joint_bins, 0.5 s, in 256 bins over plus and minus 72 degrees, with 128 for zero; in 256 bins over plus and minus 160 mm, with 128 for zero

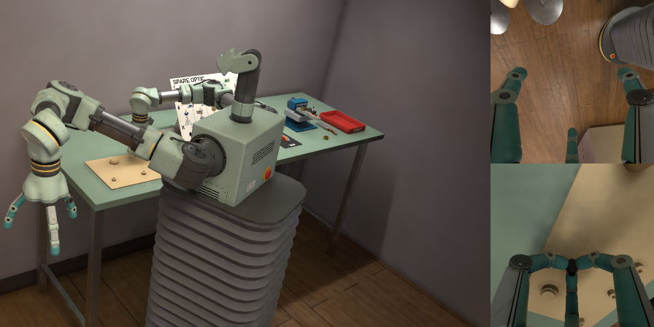R joints 83 38 -94 87 -125 98 42, 550 -227 19, 0 -1 -100, -93 38 0, 13, tips 0 -15 132, 12 7 132, -13 7 132. L joints 108 19 70 111 29 118 95, 187 580 257, 0 0 -100, 0 -100 0, 142, tips 0 82 147, 71 -41 147, -71 -41 147. Torso joints 383. Base. Camera -564 1287 987, 35 -82 -45, -87 -46 18

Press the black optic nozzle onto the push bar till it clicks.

143 147 127 144 133 141 118 0 128 128 128 128 128 128 128 128 128 128 128 128 128 128 128 128 255 128 128 128 128 128 128 128 128 128 128 128 128 128
